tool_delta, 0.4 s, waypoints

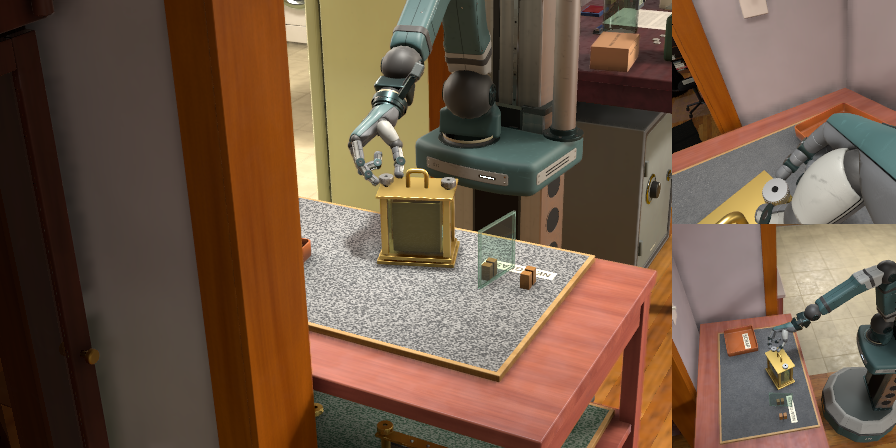R 46 735 1723, 30 65 -70, -95 10 -31, 17, tips 16 25 124, 15 69 125, 6 44 74. Base. Camera 897, -2 43 90, 100 5 0

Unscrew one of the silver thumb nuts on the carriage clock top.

R500500500500498499493t500507500i500497499m500500500 B500500500
